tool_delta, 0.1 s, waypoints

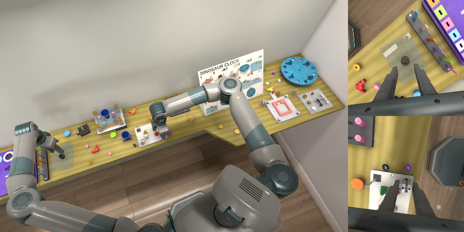R -97 1140 491, 0 100 0, 34 0 -94, 34. L -648 1106 384, 0 100 0, -98 0 18, 42. Base. Camera 2041, -3 88 47, 100 3 0

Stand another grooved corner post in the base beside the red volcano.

R501500497499500500500 L500500500500500500500 B500500500
